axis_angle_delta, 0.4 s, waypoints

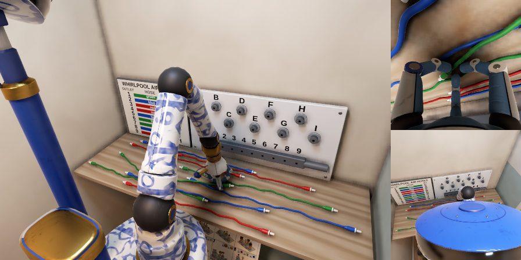R 472 9 890, 14 -9 -99, 86 50 7, 19, tips 0 -18 133, 15 8 132, -15 8 132. Base. Camera -286 -366 1655, 73 46 -50, 50 -87 -7

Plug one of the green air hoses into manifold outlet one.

position: 0.8 0.3 -0.8; rotation: -0.13 -0.99 0.02 0.5; gripper: 2.1; thumb: 0.0 -0.1 0.1; index: 0.1 0.0 0.1; middle: -0.1 0.1 0.1
